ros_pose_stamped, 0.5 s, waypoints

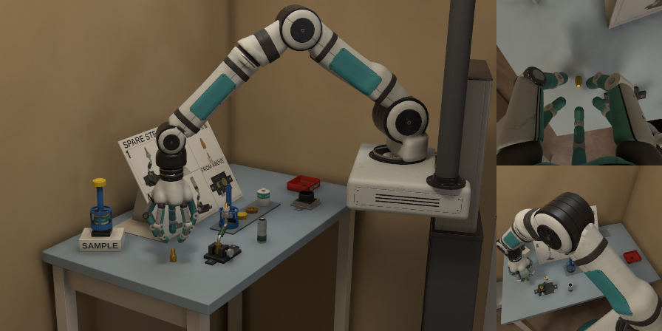R 599 226 77, 0 -1 -100, -100 -5 0, 54, tips 0 -42 146, 30 -10 146, 19 26 147, -19 26 147, -31 -10 147. Base. Camera 10 1860 814, 22 -93 -31, -97 -24 1
pose: {position: {x: 0.5991, y: 0.2262, z: 0.0775}, orientation: {x: 0.724, y: -0.689, z: 0.002, w: 0.001}}
gripper: {position: 0.0545}
thumb: {thumb_x: 0.0000, thumb_y: -0.0422, thumb_z: 0.1464}
index: {index_x: 0.0299, index_y: -0.0096, index_z: 0.1464}
middle: {middle_x: 0.0188, middle_y: 0.0257, middle_z: 0.1468}
ring: {ring_x: -0.0188, ring_y: 0.0255, ring_z: 0.1469}
little: {little_x: -0.0306, little_y: -0.0100, little_z: 0.1466}
base: {forward: 0.0000, left: 0.0000, turn_left: 0.000}

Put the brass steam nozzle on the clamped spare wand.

pose: {position: {x: 0.5988, y: 0.2262, z: 0.0777}, orientation: {x: 0.724, y: -0.690, z: 0.003, w: 0.001}}
gripper: {position: 0.0338}
thumb: {thumb_x: 0.0000, thumb_y: -0.0299, thumb_z: 0.1454}
index: {index_x: 0.0190, index_y: -0.0065, index_z: 0.1440}
middle: {middle_x: 0.0114, middle_y: 0.0159, middle_z: 0.1443}
ring: {ring_x: -0.0114, ring_y: 0.0161, ring_z: 0.1445}
little: {little_x: -0.0194, little_y: -0.0062, little_z: 0.1442}
